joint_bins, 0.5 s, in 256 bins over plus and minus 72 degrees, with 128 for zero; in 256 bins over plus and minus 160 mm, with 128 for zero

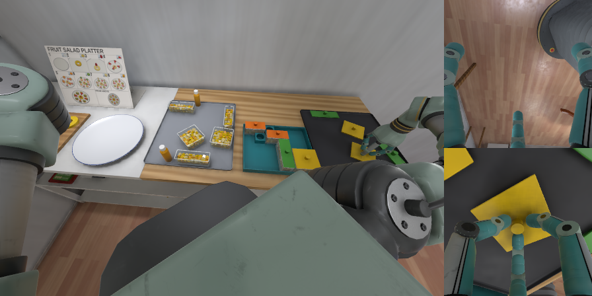R joints 115 116 -117 60 -127 98 -52, 69 -795 31, 0 0 -100, -86 50 0, 24, tips 0 -19 146, 18 11 146, -17 10 147. L joints 98 -19 70 131 23 128 108, 300 378 274, 0 0 -100, 0 -100 0, 142, tips 0 82 147, 71 -41 147, -71 -41 147. Torso joints 379. Base. Head -31 54. Camera 85 -41 584, 50 -30 -81, -52 -85 0

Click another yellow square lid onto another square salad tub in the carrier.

128 128 128 128 128 128 128 13 128 134 127 122 124 126 134 124 126 128 128 128 128 128 128 128 255 128 128 128 128 128 128 128 128 128 128 128 128 128 128 128
